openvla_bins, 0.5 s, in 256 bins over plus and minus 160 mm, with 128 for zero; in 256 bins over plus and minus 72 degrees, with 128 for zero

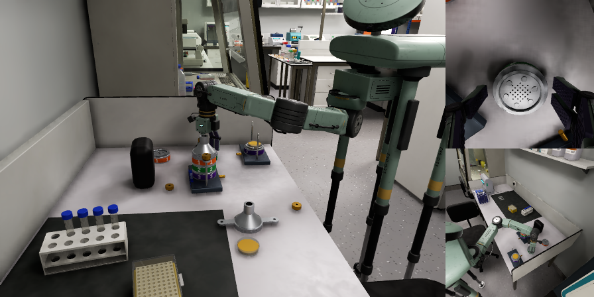R -60 13 1243, -1 92 38, 50 -33 81, 95. Base. Camera 1312, 1 -93 -38

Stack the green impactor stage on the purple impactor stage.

128 133 130 128 128 128 202 128 128 128
